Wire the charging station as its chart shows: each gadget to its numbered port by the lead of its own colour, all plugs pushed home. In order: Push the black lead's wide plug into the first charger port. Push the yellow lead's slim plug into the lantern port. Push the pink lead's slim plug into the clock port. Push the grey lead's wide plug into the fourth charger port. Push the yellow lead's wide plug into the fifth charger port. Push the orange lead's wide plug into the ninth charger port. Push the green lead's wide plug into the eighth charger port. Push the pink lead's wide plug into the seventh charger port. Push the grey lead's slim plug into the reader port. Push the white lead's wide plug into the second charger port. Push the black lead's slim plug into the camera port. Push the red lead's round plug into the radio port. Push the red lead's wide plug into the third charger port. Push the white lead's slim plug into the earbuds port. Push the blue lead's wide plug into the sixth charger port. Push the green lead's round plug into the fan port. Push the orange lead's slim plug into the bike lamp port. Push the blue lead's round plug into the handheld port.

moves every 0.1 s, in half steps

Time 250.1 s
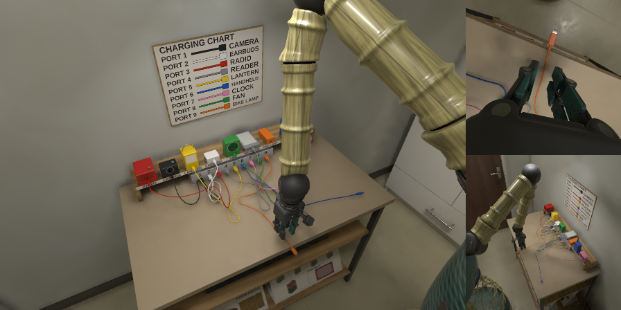C540 R531704384497600507412500452027e542532415

hold
Re500500508
R500496498
hold
hold
hold
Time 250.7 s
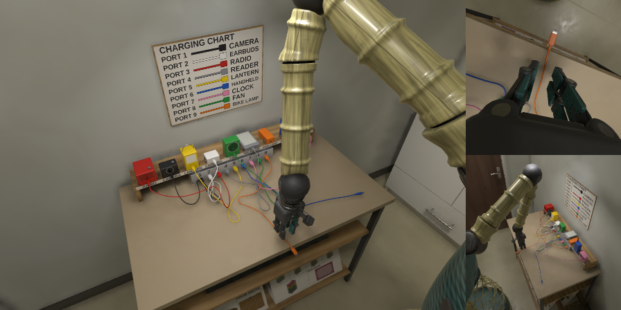C540 R531704384497600507412500452027e542532417

R508508486504500502492e511528536
R518516472506500504500e525560568
R524524466508500504500e527582576
R522528466508500504500e521590566
R514528472506500504500e521584558
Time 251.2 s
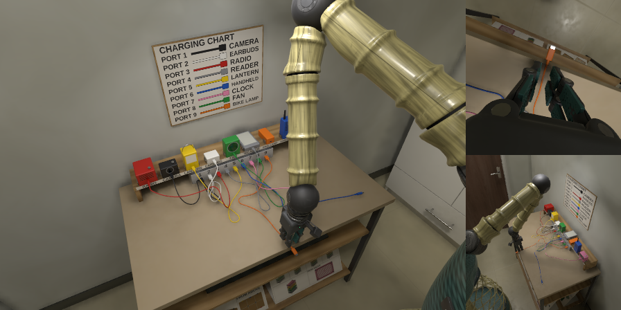C540 R535708377494599512412501452019e546547431

R504524486e523568548
R502520496e516544530
R502516498
R500508498
hold
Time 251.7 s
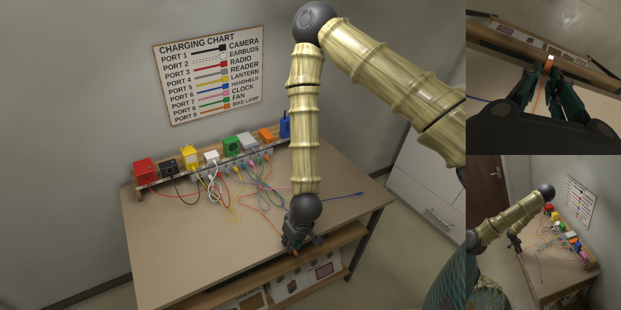C540 R536713376493599513412500452019e548558437

hold
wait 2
R500502500
hold
R500500500
hold
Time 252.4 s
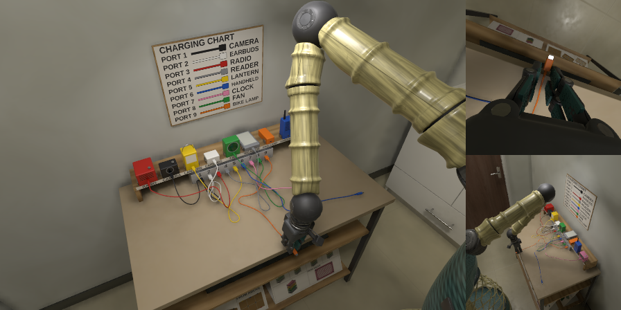C540 R536713376493599513412500452019e549558437

hold
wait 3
R500500500500500500481
hold
hold
hold
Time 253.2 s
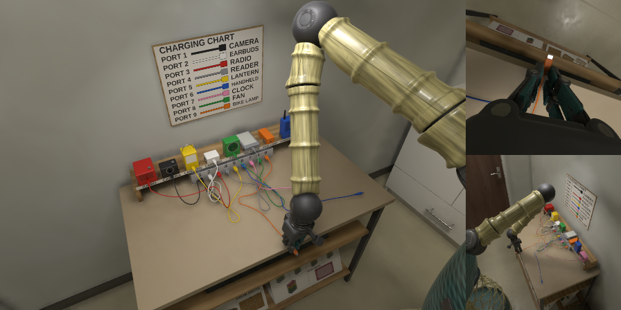C540 R536713376493599513412500452011e549558438

hold
hold
R500494500
R500476502500498500500
R500456510498492500500e532452498
R504446530498478498500e570440517
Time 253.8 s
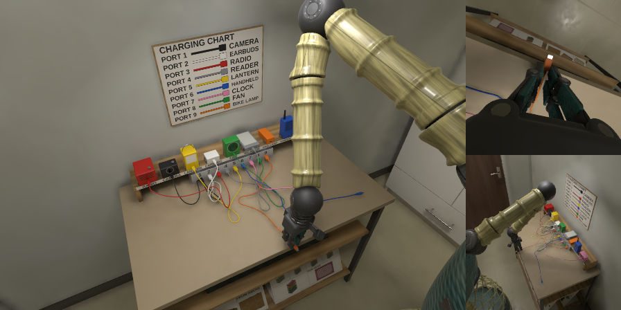C540 R536707378492599512415500448011e552553438

R507444546496464496500e592434521
R509448556494456496500e586422507
R509456564496446494500e546402471
R511460570498436494500e501384428
R513464578498428494500e463380397
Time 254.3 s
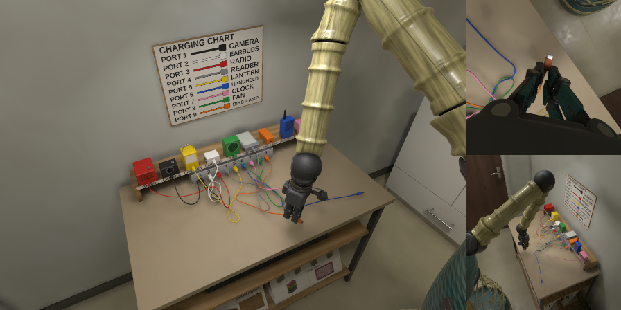C540 R539695395493600503450499413011e569529434

R515470588500420496500e442398387
R515476594500414496500e437428397
R517480594502412496500e451456423
R519480592502410496500e469472450
R521480590502410496500e488484474
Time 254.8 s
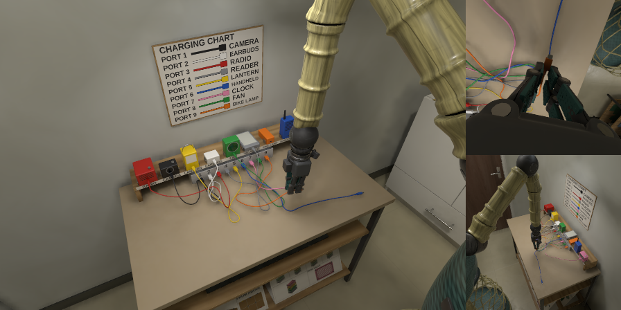C540 R543688420495600498529500404011e558512413

R519480592502412498500e504490492
R517480592502412498500
R515482592502412498500
R511484592502412498500
R503490592502412500500
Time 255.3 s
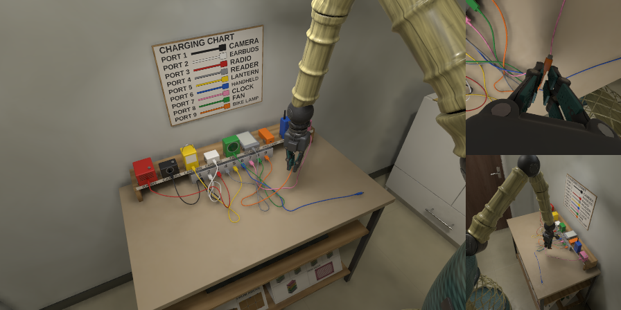C540 R547683445499600497591499458011e563511415

R491494594502412500500
R481500594502414500500
R475504596502416502500
R473508590502426502500
R475514580502446500500e527542548
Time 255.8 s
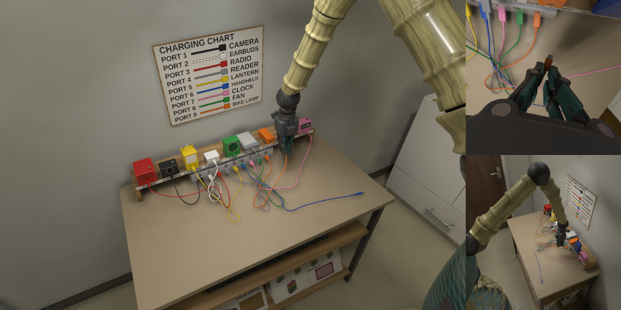C540 R541684470501600497595500531011e573518428

R477520564502468500500e515542540
R479520548500484502500e504538530
R484516534e496528520
R490512520502498500500e498518512
R494506510502500500500e498510506
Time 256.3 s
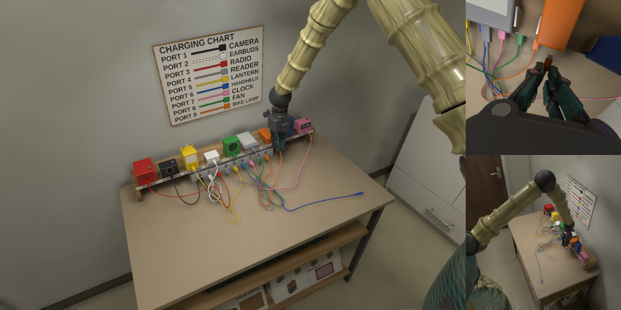C540 R536689481501600498591500542011e574527435

hold
hold
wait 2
R500498498
R498498498
R494496498
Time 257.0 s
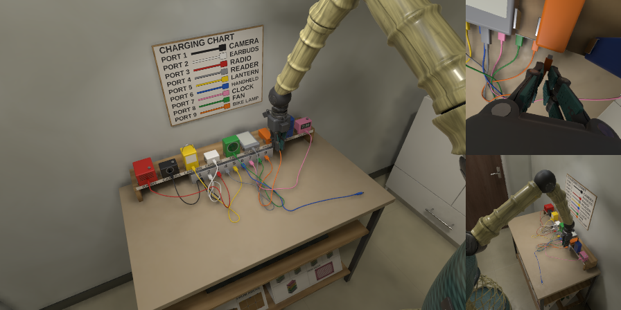C540 R536689481501600498591500541011e574528436

R492494500
R490492500
R492494502
R494498504
R496500506
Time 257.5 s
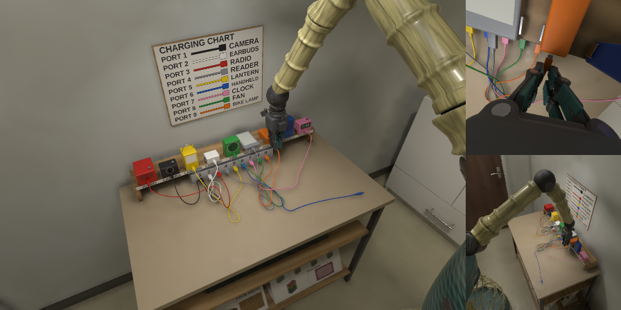C540 R534688481501600498591500541011e573528435

R496498508
R496498508
R496498510
R496498510
R494498510
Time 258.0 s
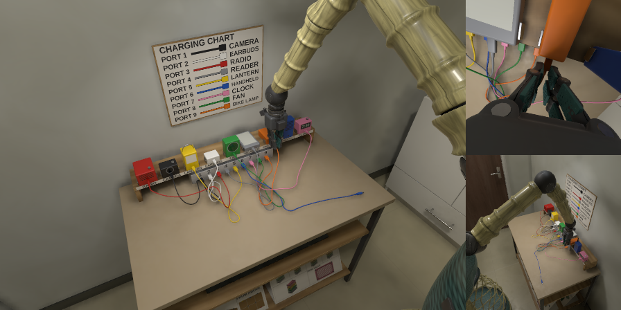C540 R533688483502600497591500541011e573529436

R494498512
R492498514
R494498512
R492498514
R492498516
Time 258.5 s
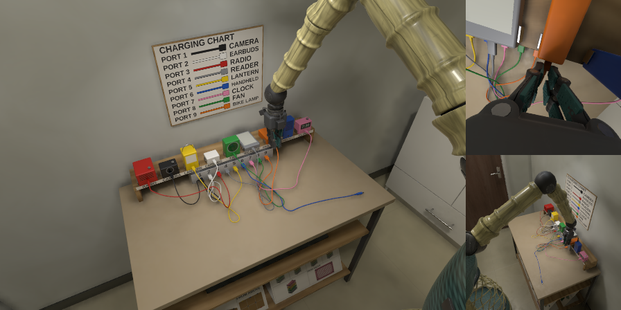C540 R533688484502600496591500541011e573530437

R500500500502500500500
hold
R498500500502500502500
hold
hold
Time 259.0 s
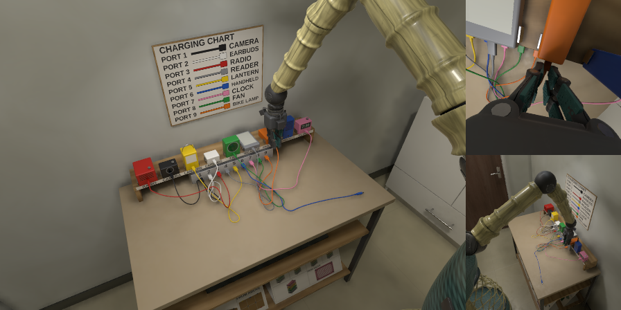C540 R533688484502600496591500541011e573529436

hold
R500498498502498502500
R500498496
hold
hold
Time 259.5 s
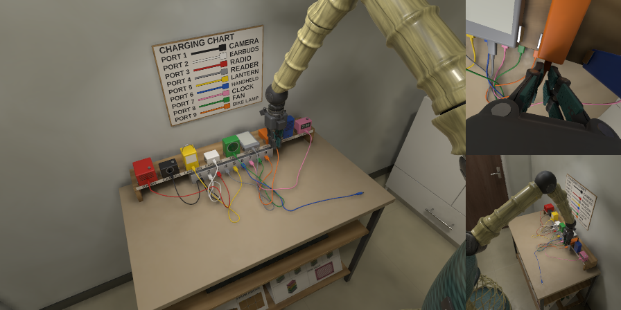C540 R533689484501600497591500542011e574529436

R500496496500500498519
R500494496
R504478492500502500500
R516464482500510500500
R547464461502532500500
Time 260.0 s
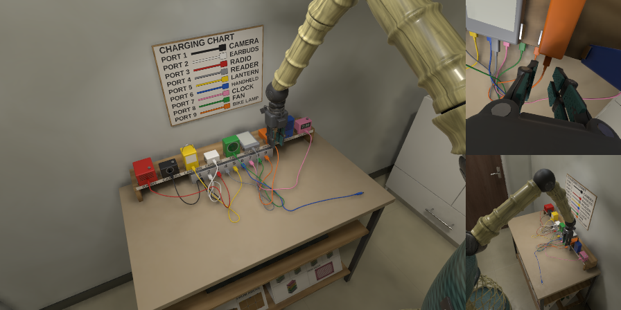C540 R535685482501600497592500539030e574525434

R577474439502554500500
R597486425502566500500
R605494419502572500500
R605498421502574498500
R605502421502574498500
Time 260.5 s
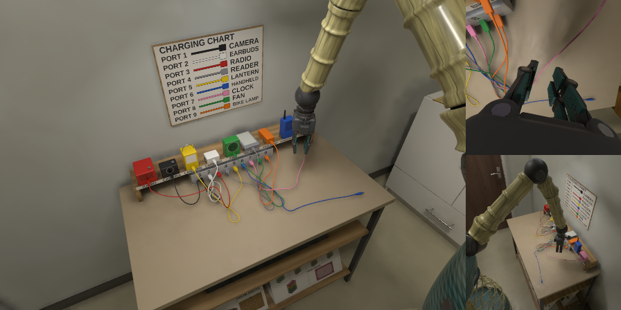C540 R560681464499600500598500479030e578512424

R605500421502574496500
R607498420500574496500
R605498419500572498500
R605500419502574498500
R605502421500574496500
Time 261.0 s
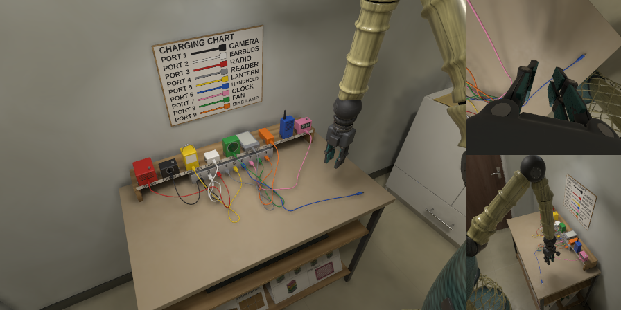C540 R589681443501600501562501421030e590505423

R599508425500570496500
R577528443500552496500
R551550463500534496500
R524560482498516498500
R506558494
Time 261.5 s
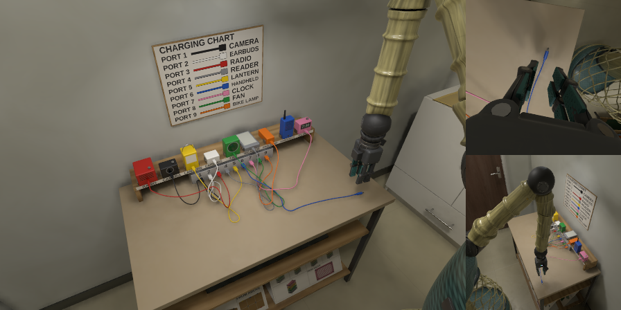C540 R607691430503600500524500403030e608513434

R500554498500500498500
R498552498
R500548498
R500544498e512548532
R500532500e508536524
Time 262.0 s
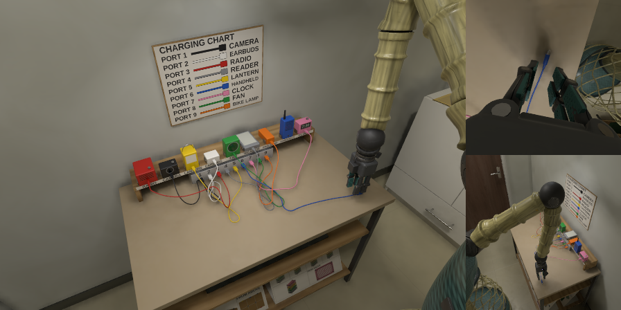C540 R607704430504600500524499403030e610528445

R498518498e506522514
R498506498e504510506
Re502504502
hold
hold
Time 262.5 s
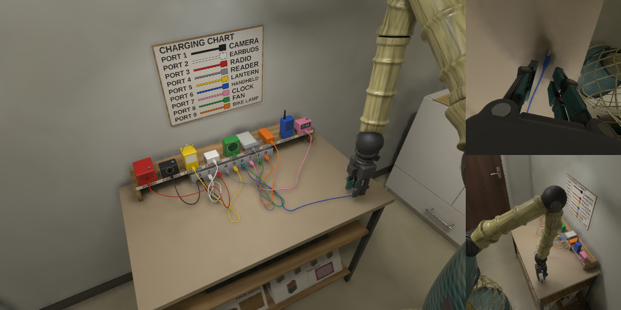C540 R607707430504600500524500403030e610531447

R502512500500500502486
R504522500
R504524500
R502522500
R500516500
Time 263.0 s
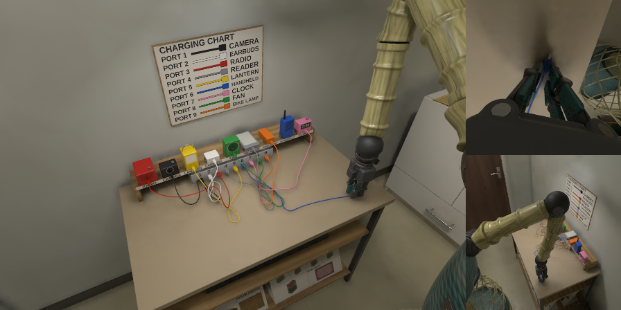C540 R607712430503600500524500403016e613536450

R500510500
R500506498
hold
hold
R500504496500500498483
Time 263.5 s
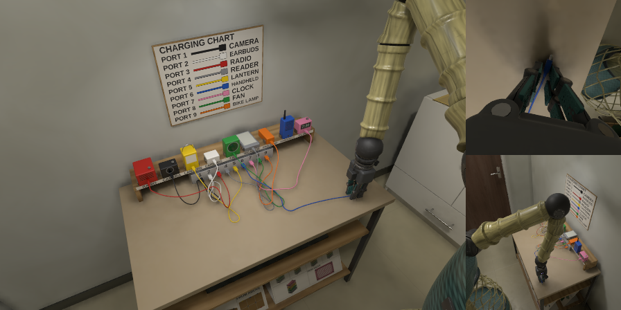C540 R607713430502600501524500403016e615538451

R502502496
hold
R502498496
R500480498
R500456498
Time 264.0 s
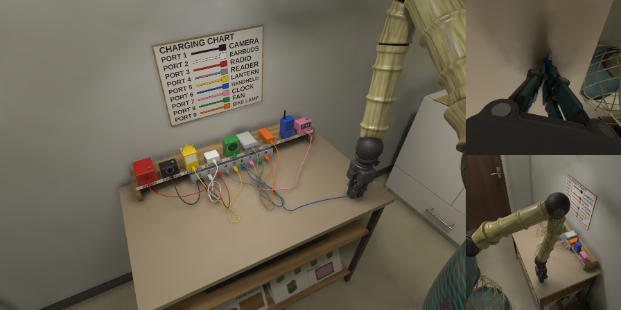C540 R607712430503600501524500403009e613536450

R498430498
R500412498
R498404498
R494408504498494500500
R474424528498472500500
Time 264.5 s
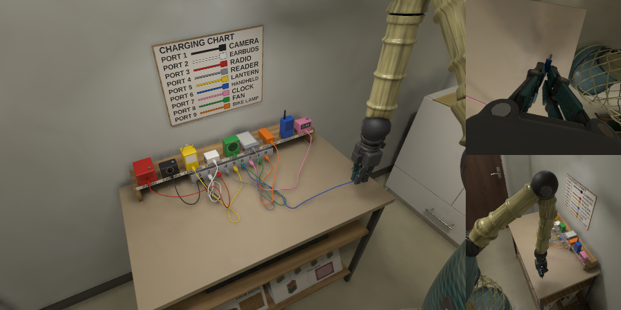C540 R607690430503600501525500403009e607512433

R451444557500446498500
R433472581500428498500
R425492589500418498500
R423498591502412500500
R423498589502412502500
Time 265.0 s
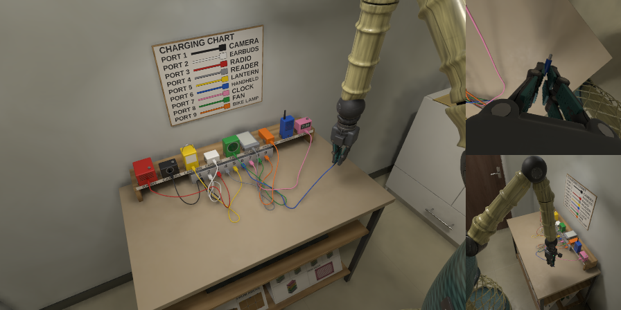C540 R589682450504600503580499440009e587507424

R421500589502414502500
R421500591502414502500
R421500591502412502500e518526528
R423502589502416502500e529532536
R433512583504430502500
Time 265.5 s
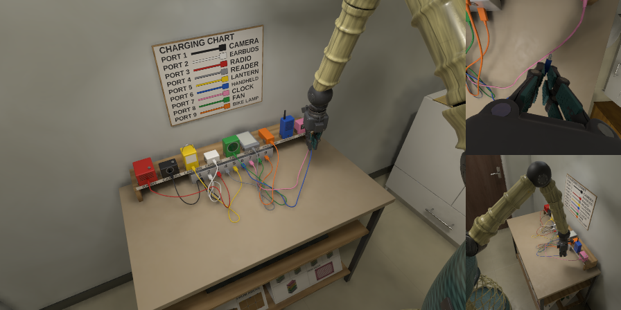C540 R567682474500600505599499517009e587514430

R447522571504450502500
R461530553502470502500
R475530538
R490522522502498502500
R496512510
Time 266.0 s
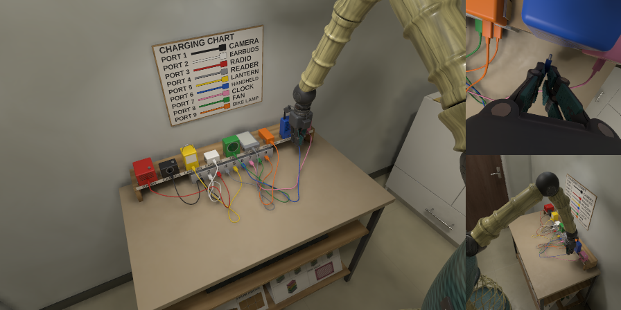C540 R558689488498600506591500541009e588525439

R498504502
hold
hold
hold
hold
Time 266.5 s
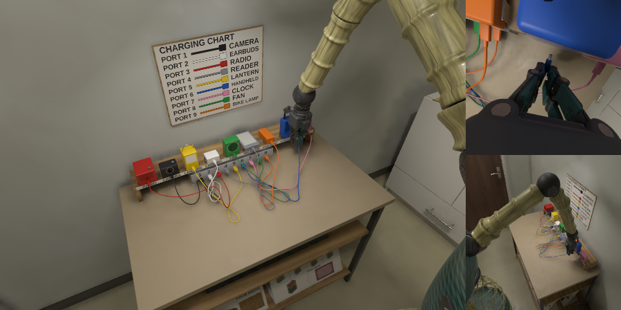C540 R558690489497600506591500541009e588525439

hold
R496498502498500498500
R492498504
R490498506498500500500
R492496506498500500500
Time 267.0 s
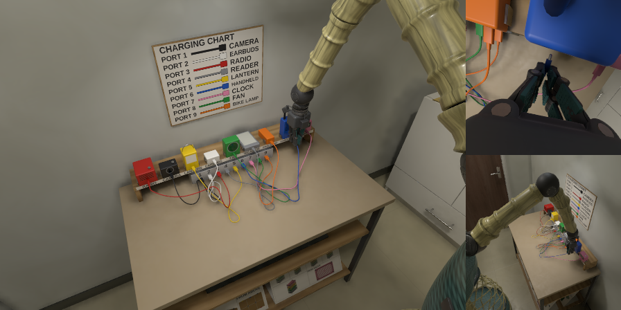C540 R556690489498600505591500541009e588526439

R494496506
R494496506
R494498508
R496496508
R496496508
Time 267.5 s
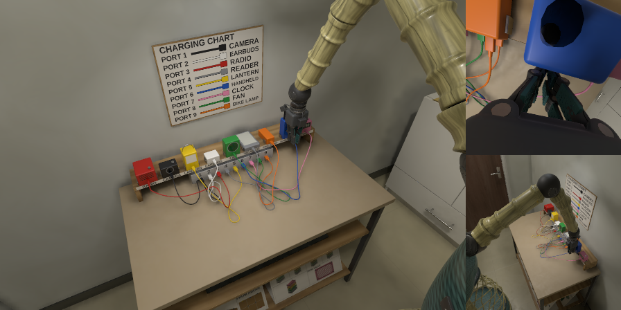C540 R555689492499600504591500541009e588527440

R494498510
R494498512
R494498514
R494498514
R494498512
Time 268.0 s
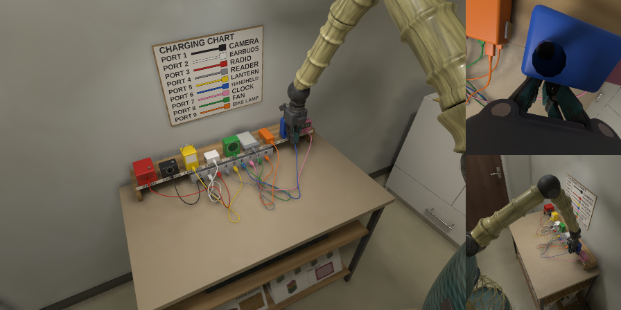C540 R554689493499600503591500541009e588528441

R494498512
R494498514
R500500500500500500500
R498500500502500502500
hold
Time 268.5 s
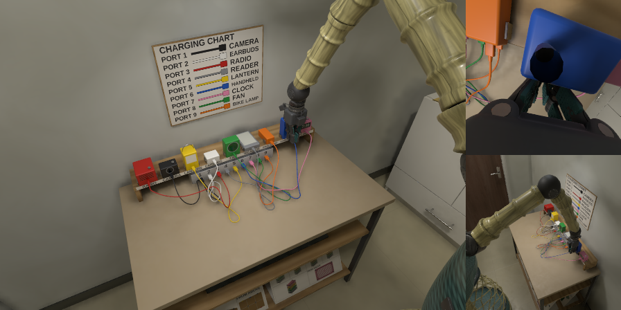C540 R554689493499600503591500541009e588528441

hold
hold
hold
R500498498502500500500
R500498496
hold
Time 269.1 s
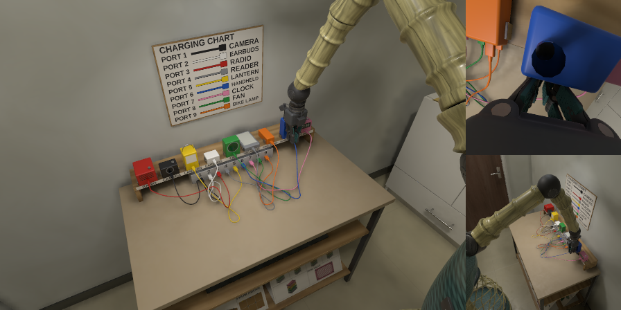C540 R554690493498600504591500541009e587528440

hold
R500498496500498500531
R500494496
R500478494500500502500
R504460488
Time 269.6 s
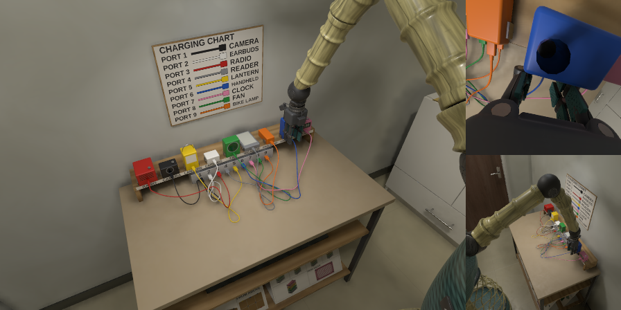C540 R554688493498600504591500541040e588526440

R514438470498500500500
R521426448
R531428424498500498500
R539434407496500498500
R539440405496500498500
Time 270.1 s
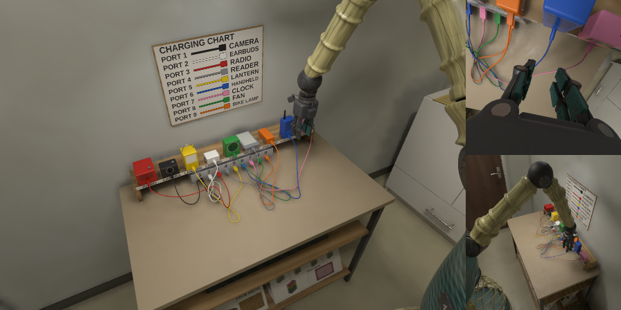C540 R561671479498600502591501541040e594508426

R535448414496500498500
R527464436496500496500
R519480458
R512492480
R510500494496500500500
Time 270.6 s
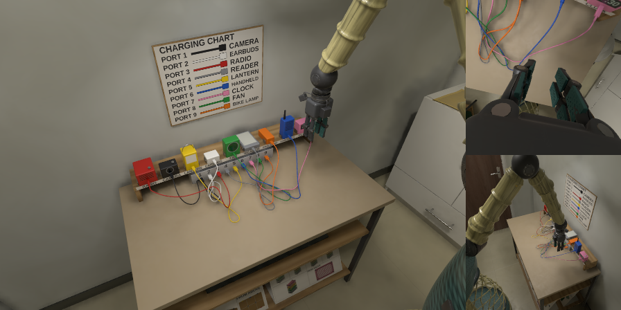C540 R568662463500600501591500541040e598498416

R504498498
hold
hold
hold
R500498496
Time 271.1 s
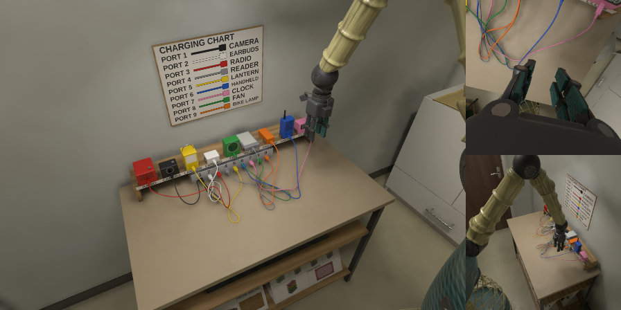C540 R568662462500600500591500541040e599497416

hold
R502504504
hold
hold
R500496496
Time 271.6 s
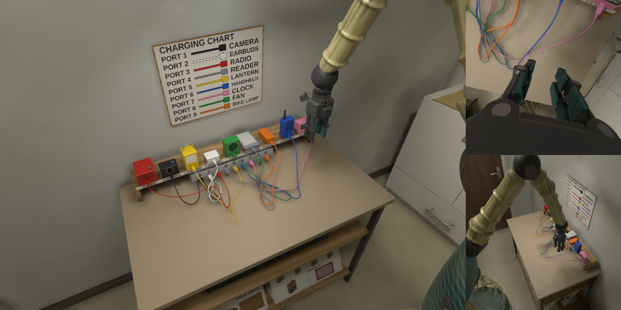C540 R569662463500600500591500541040e599498416

hold
hold
hold
hold
hold
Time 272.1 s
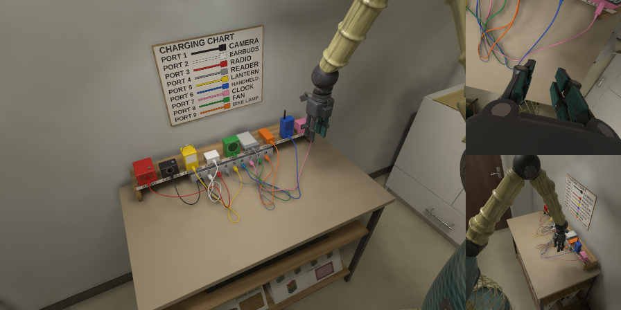C540 R569662463500600500591500541040e599498416

R500498498
hold
hold
hold
hold
